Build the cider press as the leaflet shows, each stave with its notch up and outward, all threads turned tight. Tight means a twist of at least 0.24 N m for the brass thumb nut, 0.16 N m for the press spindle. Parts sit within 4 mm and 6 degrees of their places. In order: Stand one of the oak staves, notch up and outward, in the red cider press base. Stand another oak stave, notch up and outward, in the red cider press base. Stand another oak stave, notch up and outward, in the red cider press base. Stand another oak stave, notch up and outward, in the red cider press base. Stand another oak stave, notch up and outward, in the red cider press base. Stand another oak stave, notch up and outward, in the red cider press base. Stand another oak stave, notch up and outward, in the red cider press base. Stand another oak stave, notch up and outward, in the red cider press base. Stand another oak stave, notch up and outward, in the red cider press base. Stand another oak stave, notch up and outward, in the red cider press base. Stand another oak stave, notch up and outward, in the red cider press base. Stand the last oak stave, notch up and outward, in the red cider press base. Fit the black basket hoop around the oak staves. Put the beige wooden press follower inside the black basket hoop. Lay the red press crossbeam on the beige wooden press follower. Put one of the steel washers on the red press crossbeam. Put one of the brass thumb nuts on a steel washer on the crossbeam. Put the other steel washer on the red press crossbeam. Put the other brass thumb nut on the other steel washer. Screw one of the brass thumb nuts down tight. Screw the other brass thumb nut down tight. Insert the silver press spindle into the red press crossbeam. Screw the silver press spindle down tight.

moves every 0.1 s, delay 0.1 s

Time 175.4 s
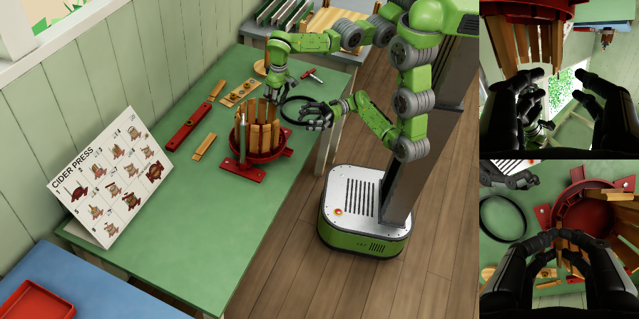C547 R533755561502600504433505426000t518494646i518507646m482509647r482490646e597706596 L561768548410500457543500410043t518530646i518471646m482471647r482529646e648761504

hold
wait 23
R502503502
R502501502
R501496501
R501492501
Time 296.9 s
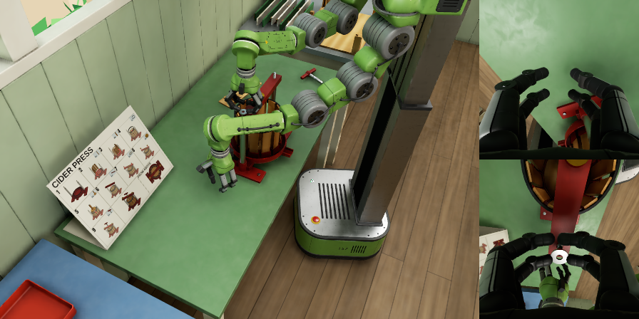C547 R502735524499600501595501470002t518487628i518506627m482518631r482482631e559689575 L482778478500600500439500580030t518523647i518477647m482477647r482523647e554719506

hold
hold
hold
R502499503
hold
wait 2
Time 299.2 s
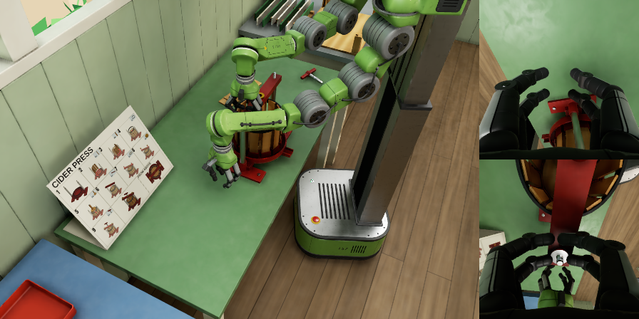C547 R502741524500600502595500470002t518487628i518506627m482518631r482482631e559692575 L485772479500600500419500559030t518523647i518477647m482477647r482523647e556719507

R501498501t500493502i500512503m500500499r500499498 L513471508500460500500
R501493502t500490503i500516504m500505500r500495500 L510477507500468500500
R500489504t500491502i500514503m500506500r500494500 L507485504500479499500
R495489513500502500500 L504492502501490499500
R489492526500504500500
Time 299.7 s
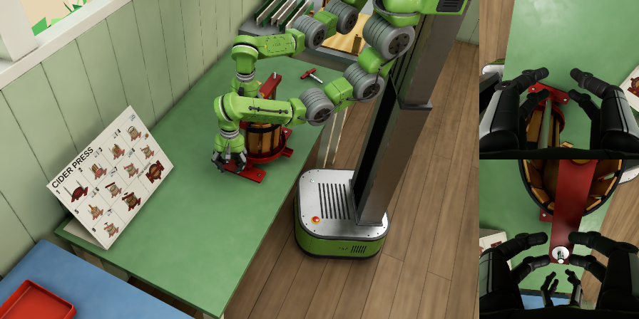C547 R501739525500600501595501470028t518477631i518521630m482522631r482478631e558691575 L490761482500600500400500506030t518523647i518477647m482477647r482523647e560719509

R483502542500505500500
R479512554500507500500 L501499502
R479517561500509500500
R481518564500509500500
R485518566500509500500
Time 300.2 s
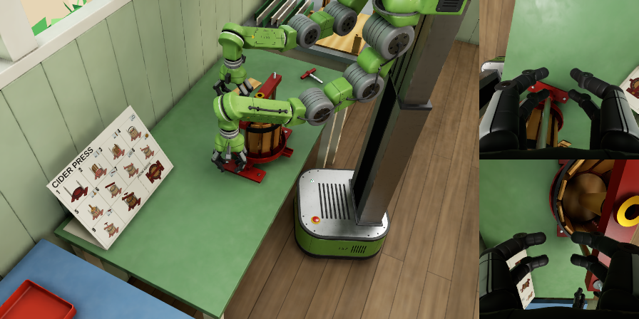C547 R491743551500600501591500458031t518476631i518523631m482524631r482476631e556697588 L490761482500600500400500506030t518523647i518477647m482477647r482523647e559719508

R490517567500509500500
R494516568500509500500
R498516568501509500500
R503515568501509500500
R507514568500509500500
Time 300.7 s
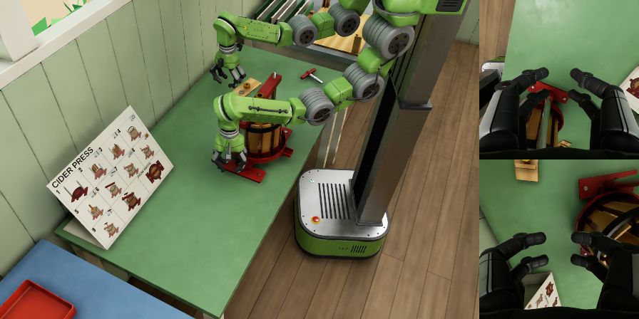C547 R486753587500600500582500443031t518476631i518523631m482524631r482476631e558708607 L490761482500600501400500506030t518523647i518477647m482477647r482523647e560719508

R512513567500509500500
R516511566500510500500
R519510563501510499500
R521509558501509499500
R518506543500507499500
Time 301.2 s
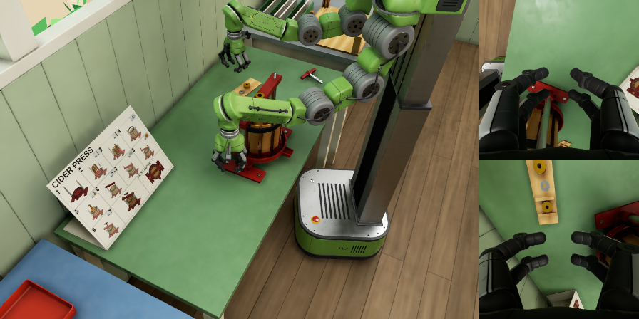C547 R494759622500600500571500430031t518476631i518523631m482524631r482476631e567716623 L490761482500600501400500506030t518523647i518477647m482477647r482523647e559719508

R512503527500504500500
R506501512501502500500
hold
R501500500
R501500500
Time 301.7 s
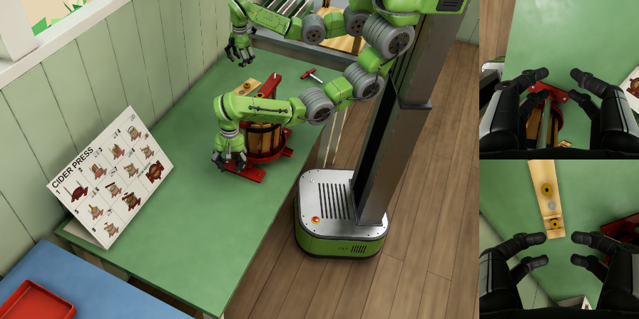C547 R498761632500600500567500426031t518476631i518523631m482524631r482476631e572719628 L490761482500600500400500506030t518523647i518477647m482477647r482523647e559719508

hold
hold
R501499500
R501499499
hold
hold
